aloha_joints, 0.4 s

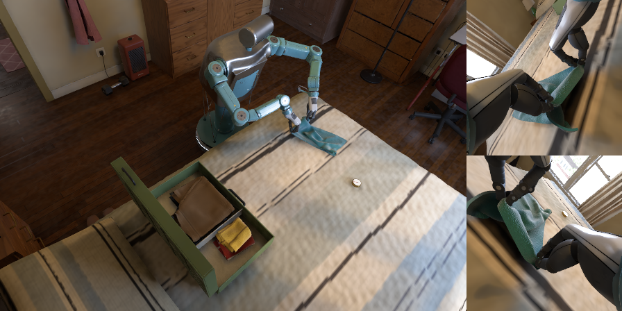R joints 78 7 -73 94 22 -86 65, 589 48 58, 5 1 -100, 98 19 5, 1, tips 14 37 124, 20 53 126, 4 52 125. L joints 92 55 -82 111 61 -52 29, 595 183 94, 4 -3 -100, -84 54 -5, 0, tips 15 -38 125, 24 -50 126, 5 -51 124. Torso joints 113. Base. Camera 1229 -1156 1409, -42 45 -79, 66 75 7
[1.614, 0.960, -1.433, 1.938, 1.057, -0.903, 0.510, 0.00, 0.015, -0.038, 0.125, 0.024, -0.050, 0.126, 0.005, -0.051, 0.124, 1.354, 0.129, -1.273, 1.641, 0.391, -1.503, 1.127, 0.01, 0.014, 0.037, 0.124, 0.020, 0.053, 0.126, 0.004, 0.052, 0.125, 0.113, 0.000, 0.000, 0.000]

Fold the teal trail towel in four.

[1.603, 0.873, -1.476, 1.917, 0.988, -0.896, 0.570, 0.00, 0.018, -0.060, 0.117, 0.019, -0.035, 0.119, 0.005, -0.048, 0.122, 1.328, 0.223, -1.256, 1.732, 0.394, -1.521, 1.129, 0.00, 0.017, 0.057, 0.117, 0.020, 0.039, 0.120, 0.004, 0.045, 0.122, 0.114, 0.000, 0.000, 0.000]
